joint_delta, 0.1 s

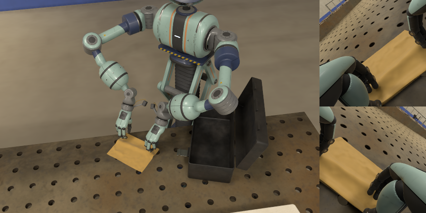R joints 87 23 -123 108 -148 59 -78, 511 -46 31, -1 0 -100, 98 18 -1, 25, tips 15 26 124, 23 67 125, 6 66 125, -10 40 66. L joints 87 32 -125 115 29 -66 111, 491 114 30, -1 0 -100, -100 -3 1, 22, tips 15 -29 123, 23 -66 125, 6 -66 124, -10 -40 66. Torso joints 467. Camera 1162 731 1212, -54 -45 -71, -61 79 -4

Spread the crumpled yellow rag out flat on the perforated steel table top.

R482499501482468506519499t500500500i500500500m500500500r500500499 L480489504477477490517497t501494499i499503500m500503500r499500499
